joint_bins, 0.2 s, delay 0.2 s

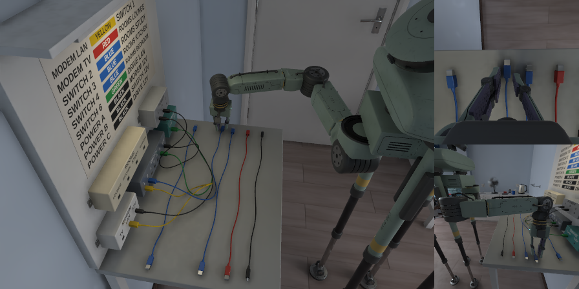R joints 78 98 -90 97 84 -94 110, 685 -320 35, -1 -26 -97, -100 2 0, 24. Torso joints 607. Base. Camera 530 758 894, 12 -74 -67, -99 -16 0

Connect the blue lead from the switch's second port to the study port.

128 127 128 128 127 128 129 51 128 128 128 128
